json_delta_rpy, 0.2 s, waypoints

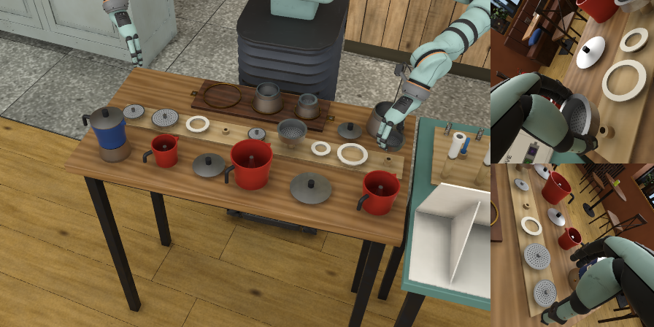R 456 -334 972, 0 0 -100, 77 64 1, 74, tips 13 -4 105, 18 83 105, 3 82 105. L 513 357 892, 8 6 -100, -86 51 -4, 51, tips 13 -7 104, 18 -70 105, 3 -71 105. Base. Camera 1501 292 1788, -66 -20 -73, -28 96 -1

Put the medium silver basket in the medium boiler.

{"right": {"position": {"x": -0.2, "y": -0.2, "z": 0.1}, "thumb": {"thumb_x": 0.1, "thumb_y": 0.0, "thumb_z": 0.0}, "index": {"index_x": -0.3, "index_y": -0.5, "index_z": 0.0}, "middle": {"middle_x": 0.0, "middle_y": 0.2, "middle_z": 0.0}}, "left": {"position": {"x": -11.4, "y": -28.7, "z": 28.5}, "rotation": {"roll": 0.5, "pitch": 1.1, "yaw": 0.0}, "grip": 0.44, "thumb": {"thumb_x": 0.9, "thumb_y": -10.7, "thumb_z": 0.3}, "index": {"index_x": -0.6, "index_y": 8.1, "index_z": -0.2}, "middle": {"middle_x": 0.2, "middle_y": 2.9, "middle_z": -0.3}}, "base": {"forward": 0.0, "left": -0.1, "turn_left": 0.0}}
